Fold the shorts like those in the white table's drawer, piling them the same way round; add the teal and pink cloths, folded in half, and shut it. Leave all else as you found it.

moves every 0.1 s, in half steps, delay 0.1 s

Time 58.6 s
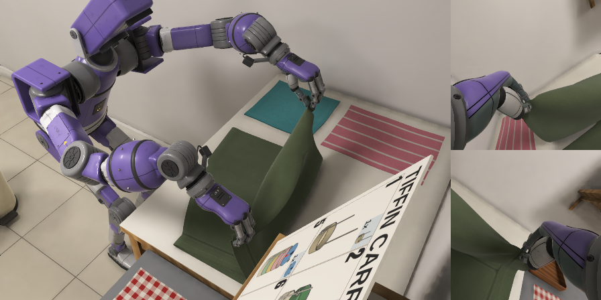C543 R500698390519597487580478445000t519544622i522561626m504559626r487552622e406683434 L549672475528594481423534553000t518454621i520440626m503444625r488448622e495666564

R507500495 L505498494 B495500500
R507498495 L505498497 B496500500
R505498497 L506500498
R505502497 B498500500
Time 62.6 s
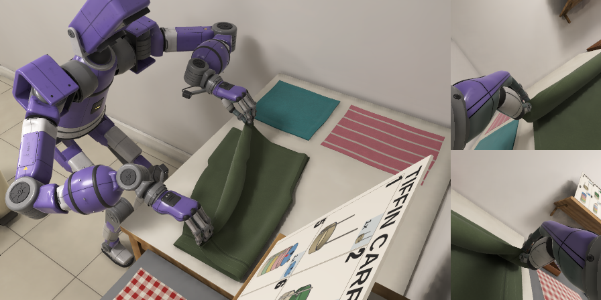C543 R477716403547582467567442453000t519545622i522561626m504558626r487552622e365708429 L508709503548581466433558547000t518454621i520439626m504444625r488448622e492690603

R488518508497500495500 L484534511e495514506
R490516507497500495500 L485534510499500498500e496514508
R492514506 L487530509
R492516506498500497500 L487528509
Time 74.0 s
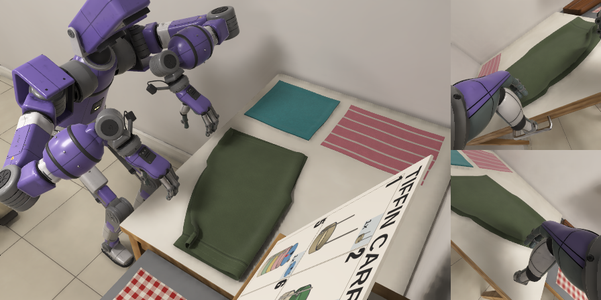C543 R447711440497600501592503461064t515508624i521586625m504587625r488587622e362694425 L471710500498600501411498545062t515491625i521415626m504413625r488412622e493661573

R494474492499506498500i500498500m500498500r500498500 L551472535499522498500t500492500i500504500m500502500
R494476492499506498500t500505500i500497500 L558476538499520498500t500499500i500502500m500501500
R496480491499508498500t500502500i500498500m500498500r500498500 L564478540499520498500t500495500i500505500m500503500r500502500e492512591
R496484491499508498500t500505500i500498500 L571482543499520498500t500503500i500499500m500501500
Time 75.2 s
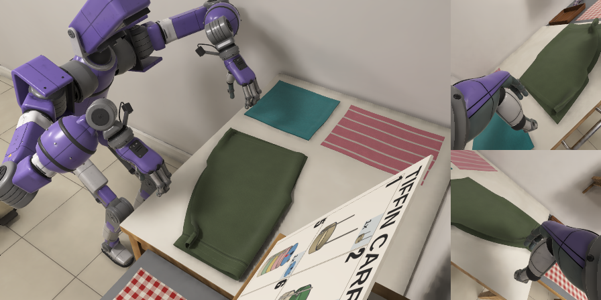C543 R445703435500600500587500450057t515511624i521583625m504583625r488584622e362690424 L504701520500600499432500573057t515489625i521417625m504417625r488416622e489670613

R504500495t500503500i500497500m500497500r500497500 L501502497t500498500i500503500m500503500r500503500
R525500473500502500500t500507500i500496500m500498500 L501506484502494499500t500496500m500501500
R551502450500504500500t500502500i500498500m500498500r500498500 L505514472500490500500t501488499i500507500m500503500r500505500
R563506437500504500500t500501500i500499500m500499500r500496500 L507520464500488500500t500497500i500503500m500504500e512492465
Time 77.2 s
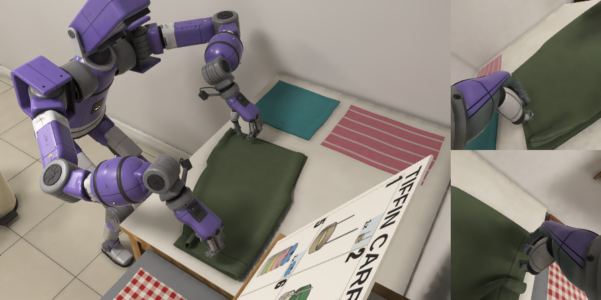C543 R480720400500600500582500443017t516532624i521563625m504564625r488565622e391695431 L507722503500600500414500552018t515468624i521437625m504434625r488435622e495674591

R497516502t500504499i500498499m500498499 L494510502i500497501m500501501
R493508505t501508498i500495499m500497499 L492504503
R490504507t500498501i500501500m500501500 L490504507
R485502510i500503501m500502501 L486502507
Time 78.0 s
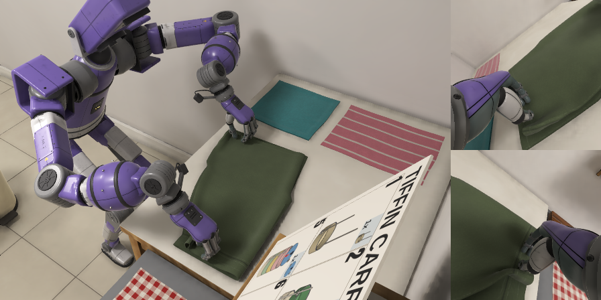C543 R477725402500600499582499443018t515531624i521564625m504564625r488564622e386698429 L503726504500600500414500552018t515469624i521437625m504436625r488435622e495675592

R467500523 L474500515
R470500520 L476500514
R472502519 L477500513
R479500515t500499500 L484500511
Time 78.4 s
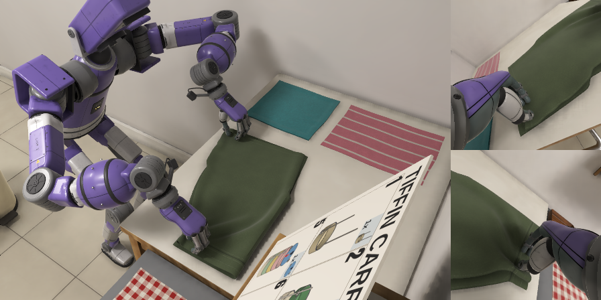C543 R471725406500600499582499443018t515531624i521564625m504564625r488564622e379700428 L498726507500600500414500552018t515469624i521437625m504436625r488435622e495676595

R485502510e485494496 L488500508
R492504506 L493504505
R497508502 L497508502
R498512501 L498510501
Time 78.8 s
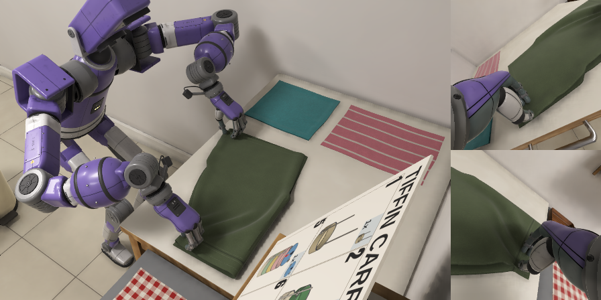C543 R467726409500600499582499443018t515531624i521564625m504564625r488564622e375699427 L495726509500600500414500552018t515469624i521437625m504436625r488435622e494676596

R500512500 L499510498
hold
Rt500499500 L500504500
hold
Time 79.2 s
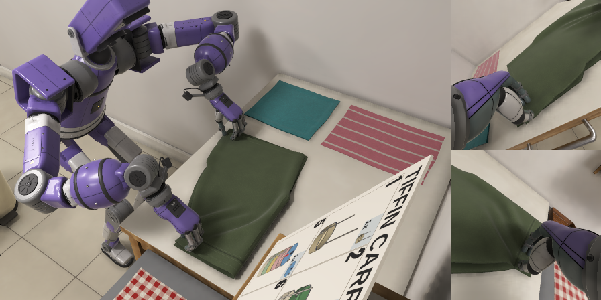C543 R467727409500600499582499443018t515530624i521564625m504564625r488564622e374700427 L495727510500600500414500552018t515469624i521437625m504436625r488435622e495676596

hold
Li500499500
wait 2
R500496500t500498500m500501500 L500492500t500501500m500499500
R500484500t500497500i500501500m500502500r500501500 L500480500t500502500i500498500m500498500r500499500
R500474500 L500472500e498478501
R498470501i500502500m500502500r500502500 L501470502t500502500r500498500e497478499
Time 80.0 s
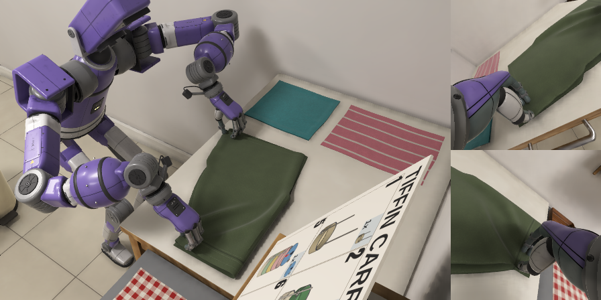C543 R467725409500600500582500443021t515528624i521564625m504565625r488565622e375699427 L495725510500600500414500552021t515471625i521435625m504435625r488435622e494676596

R499470503m500501500 L501468502
R499468503500502500500t500498500i500504500m500503500r500504500 L504468502500502500500t500503500i500498500m500498500r500497500
R498468504500506500500 L507468503500510500500t500503500i500497500m500497500r500497500
R496466505500512500500t500497500i500503500m500503500 L512466504500522500500t500502500r500498500
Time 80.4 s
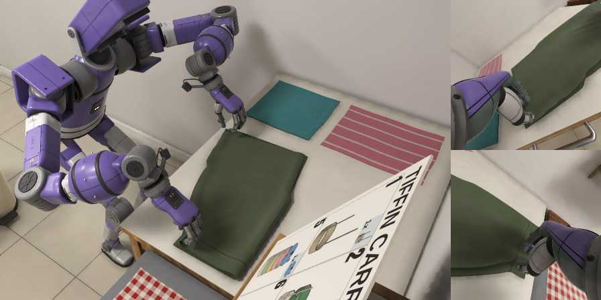C543 R467720409500600500582500442025t515527624i521566625m504567625r488567622e376697427 L495719510500600500415500552024t515473625i521434625m504434625r488433622e494672597

R492464510500514500500t500496500i500504500m500504500r500504500 L520464508500528500500t500504500i500495500m500495500r500496500
R489462515500514500500i500502500m500503500r500502500 L530462511500530500500t500502500i500498500m500498500r500498500
R484460519500514500500t500494500i500505500m500505500r500505500 L539460514500530500500t500506500i500494500m500494500r500494500
R482460520500516500500t500497500i500502500m500502500r500502500 L542460515500528500500t500502500i500498500m500498500r500498500
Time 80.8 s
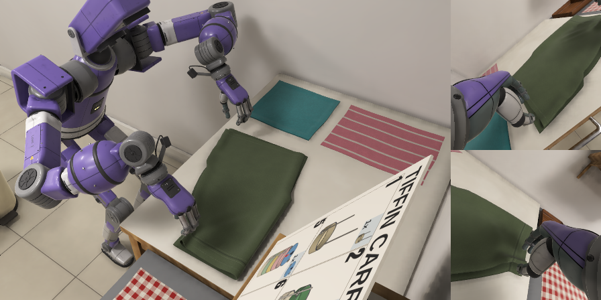C543 R465711412501600500576499434034t515523624i521571625m504571625r488572622e377694426 L500711512500600500427500569032t515477625i521429625m504429625r488429622e492671603

R480460524501514502500t500494500i500506500m500506500r500506500 L547460516500528500500t500507500i500494500m500494500r500494500
R481460525501512502500 L547460516499526498500
R487476516501508502500 L532474512499518498500
R495490506500504500500m500501500
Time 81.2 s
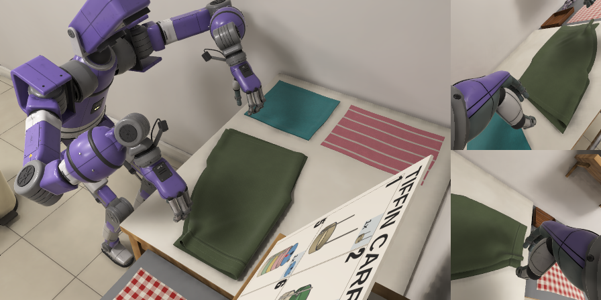C543 R461704416500600500569500428044t514517624i521576625m504577625r488577622e378691426 L508704515500600500440500580044t515482625i521424625m504424625r488423622e490670608

hold
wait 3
L500502500
hold
L498502501
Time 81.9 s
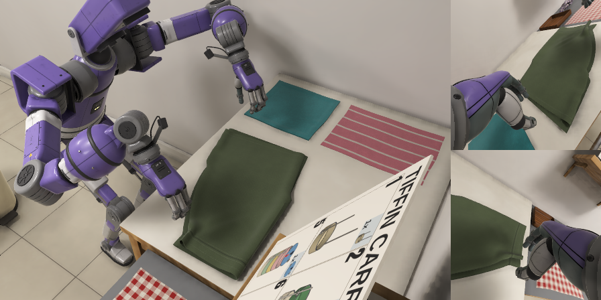C543 R460703417500600500568500427047t514516624i521578625m504578625r488578622e378691426 L510702515501600500443501582046t515484625i521423625m504423625r488422622e490670609

hold
hold
hold
B504500500
B516499500
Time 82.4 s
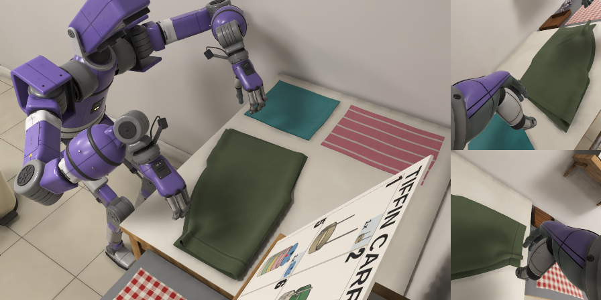C543 R460703417500600500568500427047t514516624i521578625m504578625r488578622e378691426 L510703515501600500443501582046t515484625i521423625m504423625r488422622e490670609

B533498499
L505504494501500502500 B547498499
B553497499
R503500501 B552497499
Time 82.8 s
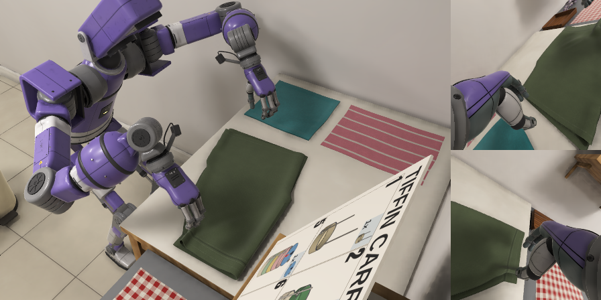C543 R469703410500600500568500427047t514516624i521578625m504578625r488578622e387691419 L518702508501600500443501582046t515484625i521423625m504423625r488422622e499670602

B543498499
B528499500
L498498504
hold
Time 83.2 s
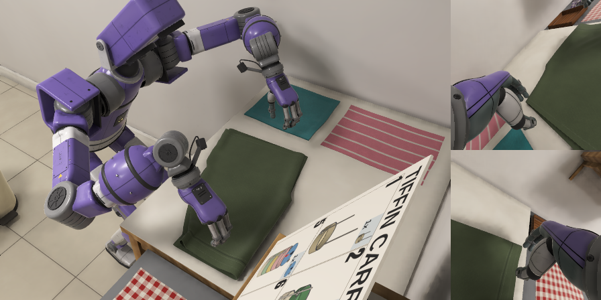C543 R485703398500600500568500427047t514516624i521578625m504578625r488578622e401691408 L534703496500600500443500582046t515484625i521423625m504423625r488422622e514670590

hold
hold
hold
hold
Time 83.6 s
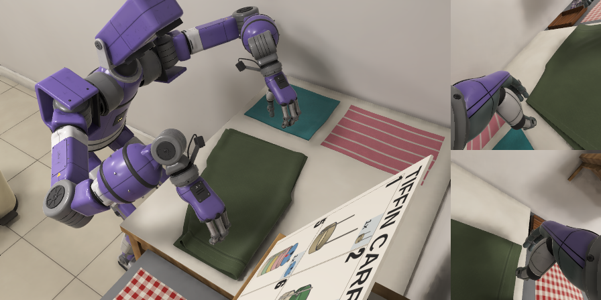C543 R483703398500600500568500427047t514516624i521578625m504578625r488578622e401691408 L533703497500600500443500582046t515484625i521423625m504423625r488422622e514670590

hold
R494500516500486500500t501499500i500501500r500501500 L501500487500510500500t500501500i500499500m500499500r500499500
R491500533500472500500m500501500 L503500473500518500500i500498500m500498500r500498500
R490500541500466500500i500501500r500501500 L503502466500522500500
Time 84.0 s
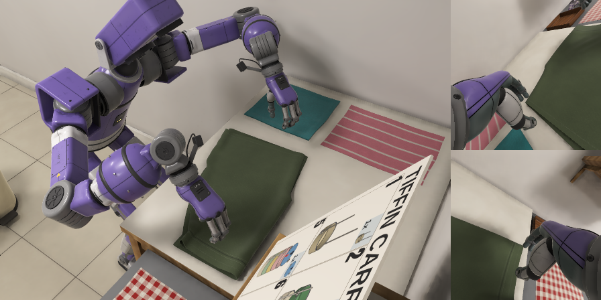C543 R483703401500600500572500431047t515516624i521578625m504578625r488578622e400691408 L533703495500600500447500585047t515484625i521422625m504422625r488422622e514670590

R491500540500466500500t500498500i500501500m500502500r500502500 L503500466500522500500t500502500
R491502543500464500500i500501500m500501500 L503502466500524500500
R491502543500464500500i500502500m500501500 L502502464500524500500i500499500m500499500r500499500
R494504543501466502500m500501500 L500502466500522500500
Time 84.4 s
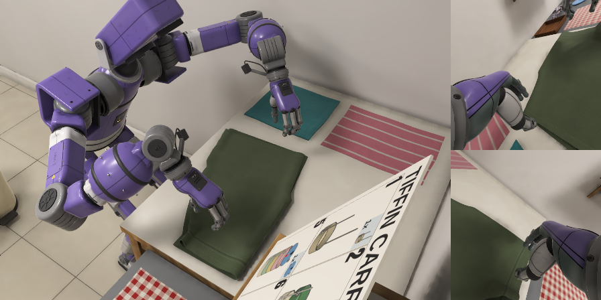C543 R481703408500600499586499448050t515514624i521579625m504580625r488580622e396692407 L534703489500600500459500591050t515486625i521421625m504421625r488420622e516671584

R495504542503466500500t500499500r500501500 L499502467500522500500t500501500i500498500m500499500r500498500
R494502543502466499500m500501500 L499504467500522500500m500499500
R494502541500466500500t500498500i500501500m500501500r500502500 L499504467499522498500t500502500m500498500
R496504544500466500500m500501500 L498504465497524500500m500499500r500499500
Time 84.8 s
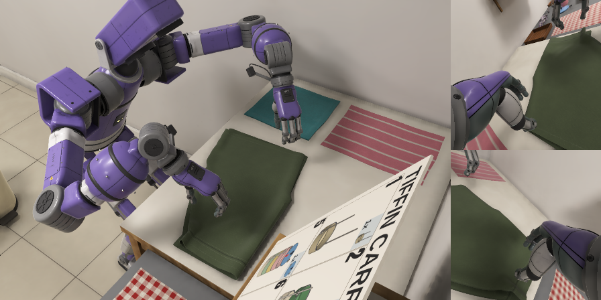C543 R480703417500600500596500471052t515513624i521580625m504580625r488581622e394694407 L534703482500600501475499597052t515487625i521419625m504420625r488419622e518672577

R498504543501466502500i500502500m500502500 L499504467498522501500i500499500m500499500r500499500
R498504546500466500500 L497504468500522500500m500499500
R499504544500466500500t500499500r500501500 L496504466500522500500t500501500i500498500r500499500e502496464
R499506544500464500500 L493504466500524500500m500499500r500499500e501496463
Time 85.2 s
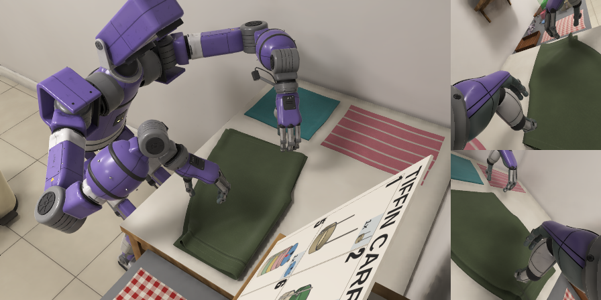C543 R479704427500600499600500498055t515512624i521582625m504582625r488582622e395695408 L533704474500600500493500600055t515488625i521418625m504418625r488418622e519673570

R499506544503464500500t500498500i500501500m500501500r500501500 L495504465500522500500t500502500m500499500r500498500e501504460
R500506549503466500500r500501500e513506501 L493506466500522500500m500499500r500499500e500508458
R501506550500468500500i500501500m500501500r500501500 L492508464500520500500i500499500m500499500r500499500
R504504555500468500500i500501500m500501500 L490504461499520498500m500499500
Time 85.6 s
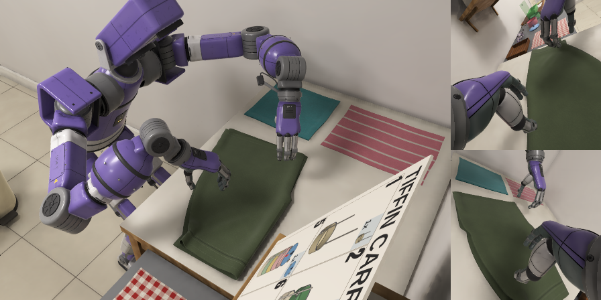C543 R479705436500600500598500520058t515510624i521583625m504583625r488583622e397697408 L532705468500600500507500600057t514490625i521417625m504417625r488416622e519674561

R507510559501468502500t500499500i500501500m500501500r500501500 L487510458500520500500t501501500i500499500m500499500r500499500
R508512560500468500500 L488510455500520500500m500499500
R507512563500466500500t500499500i500501500m500501500r500502500 L485514454500520500500t500501500i500499500m500499500r500499500
R507514563500466500500r500501500 L484514455500520500500t500501500m500499500r500499500
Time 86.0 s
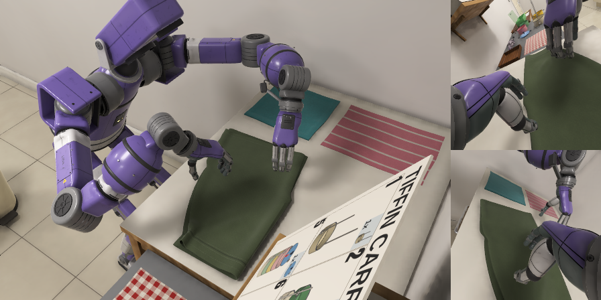C543 R480707448500600500591500542059t515510624i521584625m504584625r488584622e403698410 L530707459500600500522500598059t515490625i521416625m504416625r488416622e518675551

R509514562500468500500t500499500i500502500m500501500r500501500 L486514456500520500500t500501500i500499500m500499500r500499500
R510516559502468499500i500501500m500501500 L487514458499520498500i500499500m500499500r500499500
R509516552503468500500t500498500i500501500m500502500r500501500 L486516463499520498500t500501500i500499500m500499500r500499500
R508516543501468502500t500499500m500501500 L488518469500520500500t500501500i500499500m500499500r500499500
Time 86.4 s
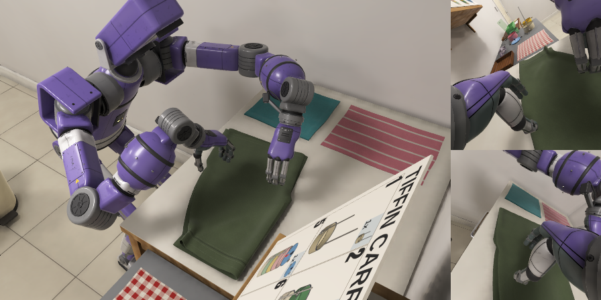C543 R482710460500600499578500563061t515509624i521585625m504585625r488585622e411701413 L527710450500600500536500593061t515491625i521415625m504415625r488415622e516677539

R508518536500468500500t500499500i500501500m500501500r500501500 L492518474500520500500t500502500i500499500m500499500r500499500
R505520528500466500500t500499500r500501500 L493518480500520500500i500499500m500499500r500499500
R503520518500468500500 L495520486500518500500t500501500
R500520507500482500500 L498522494500512500500
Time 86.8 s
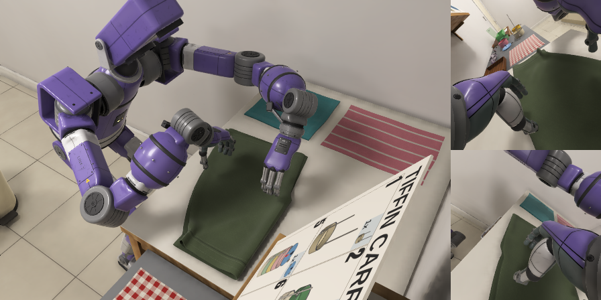C543 R484714469500600500558500581064t515508624i521586625m504586625r488587622e417703416 L524714444500600500551500586064t515493625i521414625m504414625r487413622e512678530

R500522503500494500500 L499524498
R500526500 L501526502e502510503
R500530500 L501528502e503508508
R500534500 L500532500
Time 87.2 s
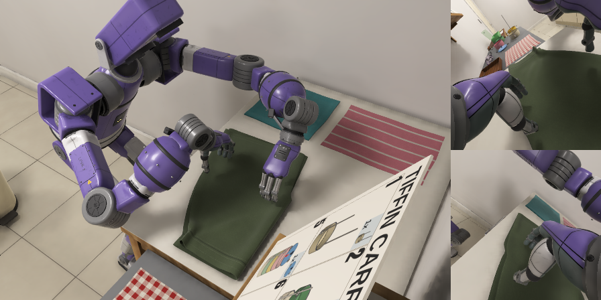C543 R484719469500600500554500584064t515507624i521586625m504586625r488587622e417706417 L524719443500600500554500584064t515493625i521414625m504414625r487413622e511681528

R500532500 L500532500
R502520499 L500522500
hold
hold
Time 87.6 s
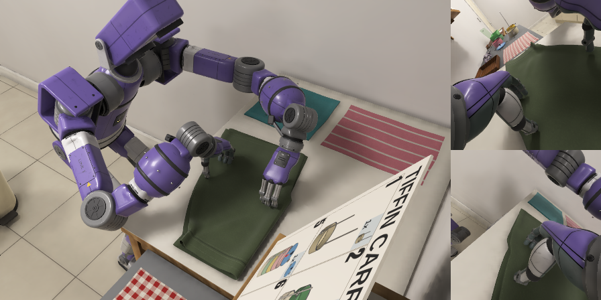C543 R484724469500600500554500584064t515507624i521586625m504586625r488587622e415709417 L524724444500600500554500584064t515493625i521414625m504414625r487413622e511683529

hold
hold
hold
L500498500
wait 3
R500506500 L500504500
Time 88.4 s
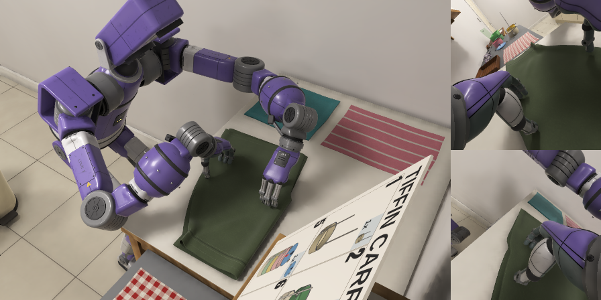C543 R484724469500600500554500584064t515507624i521586625m504586625r488587622e415709417 L524724444500600500554500584064t515493625i521414625m504414625r487413622e511683529

R500510500 L500510500
R500514500 L500514500
R500514500 L500514500
R500514500 L500514500
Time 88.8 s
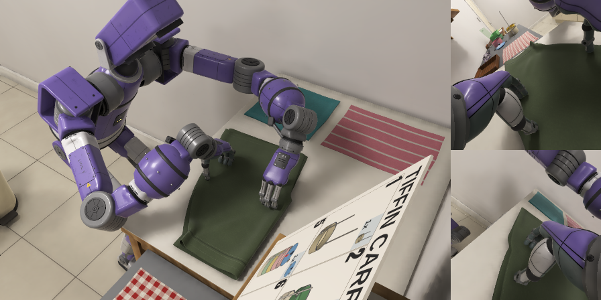C543 R484726469500600500554500584064t515507624i521586625m504586625r488587622e415710418 L524726443500600500554500584064t515493625i521414625m504414625r487413622e511684529

R500512500 L500514500
R500508500
hold
R499506498 Lm500499500
hold
Rt500503500i500498500m500498500r500498500 Lt500498500i500502500m500502500r500502500
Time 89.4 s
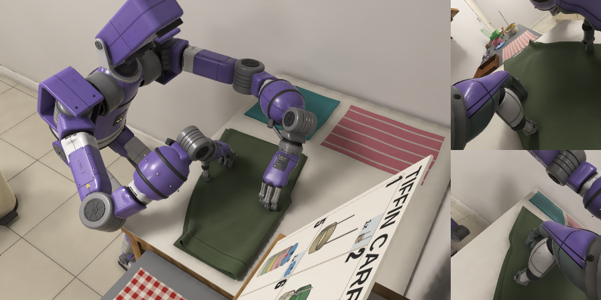C543 R484728469500600500554500584064t515507624i521586625m504586625r488587622e414711418 L524727443500600500554500584064t515493625i521414625m504414625r487413622e511685529

Rt500507500i500496500r500494500 Lt500495500i500503500r500506500
Rt501513500i500493500m500497500r500494500 Lt501486499i500508500m500504500
Rt501516499i499491500m500495500r500495500 Lt501477497i499513499m500507499r500505500
Rt501515499i499491500m500495500r500496500 Lt502475496i499515498m500509499r500504500
Rt501511499i500492500m500494500r500495500 Lt501484498i500512499m500509500r500507500
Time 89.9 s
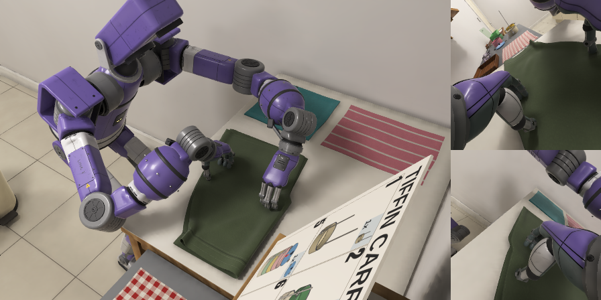C543 R484728469500600500554500584052t515516624i521581625m504583625r488581622e414711418 L524727443500600500554500584048t515482624i521420625m504418625r488419622e511685529

Rt500506499r500495500 Lt500494499r500507500
Rt500501500i500497500r500498500 Lt499504501i500501500m500502500r500504500
Rt500494501i500502500m500500501r500502500 Lt499512502i500494501m500498500r500497500
Rt500490501i500504500m500502501r500504500 Lt499517502i500490501m500495500r500494500
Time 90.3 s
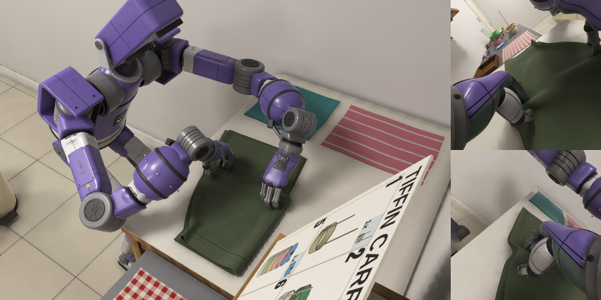C543 R484728469500600500554500584038t515524623i521575625m504578625r488576622e414711418 L524728443500600500554501584026t516469622i521431624m504425625r488426622e511685529

Rt500490501i500504500r500504500 Lt499515502i500490501m500495501r500494500
Rt500491500i500504500 Lt500512501i500491501
Rt500493500m501502500 Lt500509501i501493501m500498501
R500506500i500503500 Lt500508500
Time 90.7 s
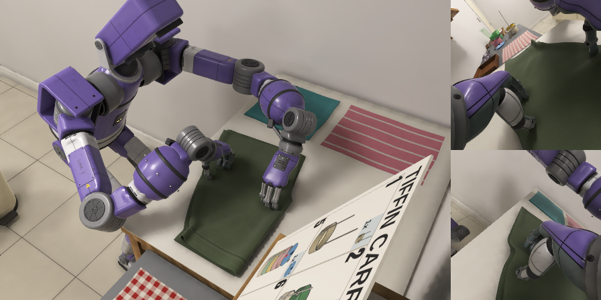C543 R484728469500600500554500584048t515516624i521579625m504579625r488580622e414711418 L524727443500600500554500584048t515484624i521422625m504420625r488420622e511685529

Rt500500501i500499500m500499500r500498500 Lt500501500i501500500m500502500r500502500
Rt501509500i500496500m500498500r500494500 Lt500493500i500503500m500501500r500506500
Rt501519498i500491499m500495500 Lt501483498i500508499m500503499
Rt502527494i500486498m500493499 Lt501475495i499513498m500505499
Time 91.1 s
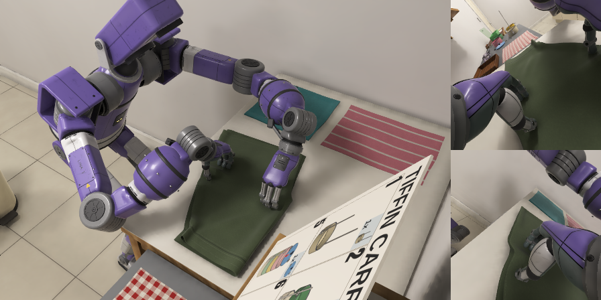C543 R484728469500600500554500584050t515514625i521579625m504579625r488578622e414711418 L524727443500600500554500584050t515486624i521420626m504421625r488422622e511685529

Rt502524494i500486498m500491499r500496500 Lt502473493i499516497m500508499r500503500
Rt501513497m500493499r500494500 Lt501484496m500507499r500504500
Rt501503500i500496500 Lt500496500i500506500m500506500r500506500
Rt500495502i500500501m500499500r500498500 Lt499503502i500501500r500506500
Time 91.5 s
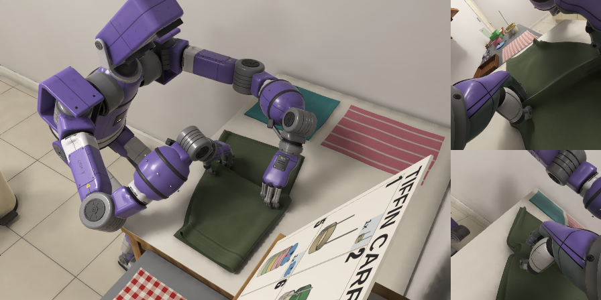C543 R484728469500600500554500584015t516539620i521566624m504571624r488572622e414711418 L524728443500600500554500584014t517460620i520435623m504428624r488428622e511685529

Rt500488503i500504501m500501501r500502500 Lt499506503i500499501r500505500
Rt499484503i500507501m500503501r500504500 Lm500502501r500504500
Rt499486503i500508501m500503501 Lt499505502i501498501m500501501r500503500
Rt499489502i500507501m500503501 Lt499504501r500503500
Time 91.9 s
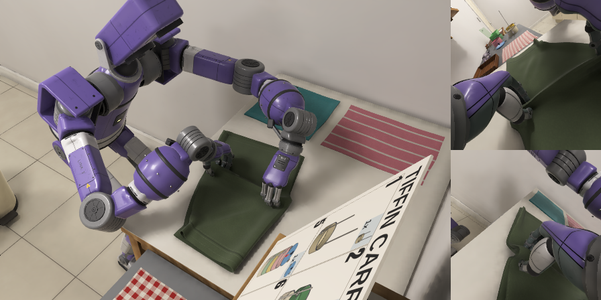C543 R484728469500600500554500584025t515529623i521567624m504571624r488571622e414711418 L524728443500600500554500584017t516465622i520436624m504431624r488434622e511685529

Rt500496501i500502501m500499501r500498500 Lm500501500
Rt501504500i500499500m500500501r500494500 Lt500504501i500498501r500499500
Rt501510499i500495500m500498500 Lt500507501i500496501m500499500r500495500
Rt501515497i500493499m500497499 Lt500509501i500495501m500498500r500493500
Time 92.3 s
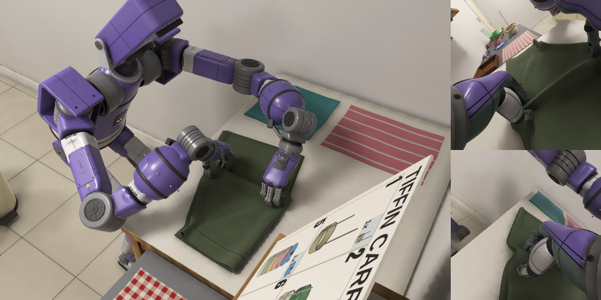C543 R484728469500600500554500584034t515523624i521571625m504572625r488570622e414711418 L524728443500600500554500584020t515468623i521435625m504431625r488436622e511685529

hold
Rt500505499r500498500 Lt499507501i500495501r500497500
Rt500500501m500498500r500498500 Lt499502501i500499501m500502501r500501500
Ri500499500r500498500 Lt500496500i500501500m500500501r500506500
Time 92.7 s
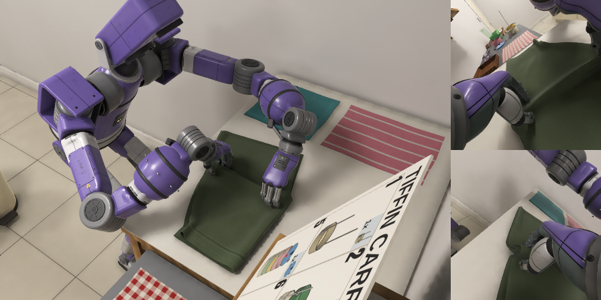C543 R484728470500600500554500584018t515535622i521566625m504570624r488567622e414711418 L524727443500600500554500584029t515475624i521432625m504430625r488430622e511685529

Rt500498501r500498500 Lt500490498i500504499m500502500
Rr500498500 Lt501488498i500506499m500503499r500505500
Rt500499500m500498500 Lt501490498i500506499
Rt501504499i500496499m500497500 Lt501487496i500508498m500505499r500502500
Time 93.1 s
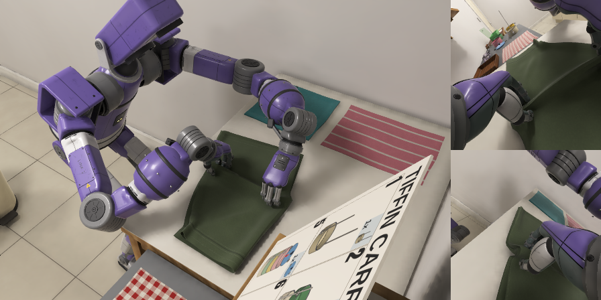C543 R484728470500600500554500584019t515534623i521566625m504569624r488564622e414711418 L524727443500600500554500584020t516468623i521435625m504431625r488435622e511685529

Rt501510497i500493498m500496499 Lt501486495i500509497m500506498r500502500
Rt502519493i500488497m500493498 Lt501485494i499510497m500506498r500502500
Rt503522491i499486496m500492498r500499500 Lt501487495i499510497m500506499r500502500
Rt503520491r500498500 Lt501485493i499512496m500505499r500502500
